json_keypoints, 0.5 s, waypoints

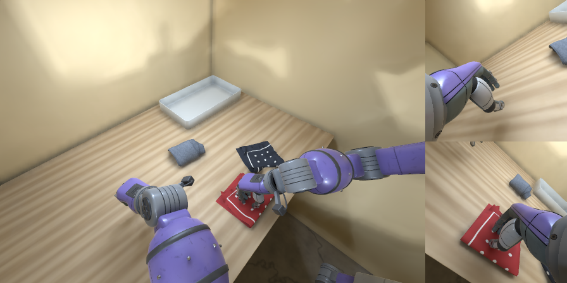R 463 -12 18, -12 0 -99, 99 -1 -12, 20, tips 15 30 124, 21 65 125, 4 65 125, -13 64 122. L 707 201 78, 20 1 -98, -98 -6 -20, 35, tips 15 -22 124, 21 -72 125, 4 -72 125, -12 -72 121. Base. Camera 398 293 596, 40 -56 -72, -81 -59 2
{"right": {"points": [477.3, -12.5, 136.9, 443.1, -11.8, 20.1, 482.9, -12.3, 15.3], "thumb": [15.2, 29.7, 124.1], "index": [20.6, 64.6, 125.2], "middle": [4.1, 65.0, 125.1], "ring": [-12.8, 63.9, 121.6]}, "left": {"points": [683.2, 200.4, 195.2, 680.2, 199.8, 72.1, 733.9, 202.9, 83.1], "thumb": [15.1, -21.9, 124.0], "index": [21.4, -71.6, 125.2], "middle": [4.0, -72.0, 125.1], "ring": [-12.1, -72.4, 121.4]}, "base": [0.0, 0.0, 0.000]}

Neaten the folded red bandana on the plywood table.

{"right": {"points": [414.5, -3.2, 134.8, 384.2, -3.6, 17.7, 415.6, -3.5, 13.8], "thumb": [15.0, 34.5, 123.5], "index": [20.5, 61.1, 125.3], "middle": [4.1, 62.0, 124.1], "ring": [-12.7, 59.0, 121.6]}, "left": {"points": [683.7, 199.9, 194.7, 680.6, 199.3, 71.6, 734.6, 202.3, 82.6], "thumb": [15.2, -21.6, 124.0], "middle": [4.0, -72.3, 125.1], "ring": [-12.1, -72.4, 121.3]}, "base": [0.1, -0.1, 0.000]}
